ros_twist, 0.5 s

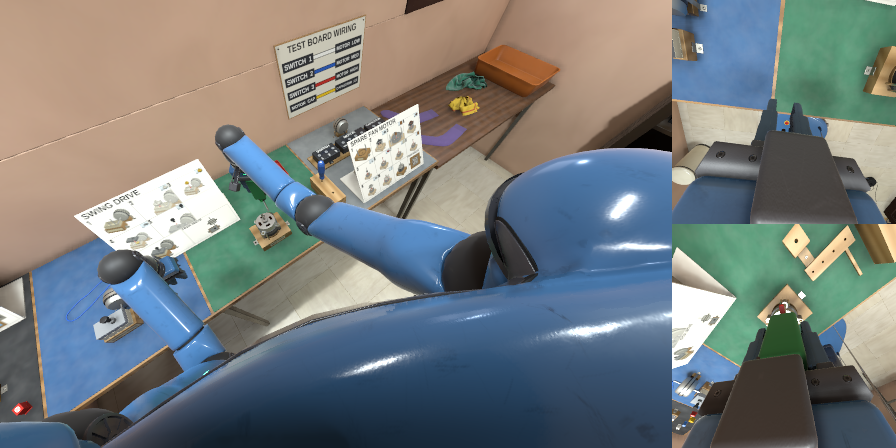R 662 39 1105, 7 -2 -100, -33 -94 0, 46. L 462 354 1048, 20 5 -98, 21 -98 0, 22. Base. Camera 92 -25 1740, 45 -19 -87, -39 -92 0

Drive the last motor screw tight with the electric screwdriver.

right_twist: {linear: {x: -0.001, y: 0.001, z: -0.026}, angular: {x: 0.00, y: 0.00, z: 0.00}}
right_gripper: {position: 0.036}
left_twist: {linear: {x: 0.000, y: 0.000, z: 0.000}, angular: {x: 0.00, y: 0.00, z: 0.00}}
left_gripper: {position: 0.022}
cmd_vel: {linear: {x: 0.000, y: 0.000}, angular: {z: 0.000}}
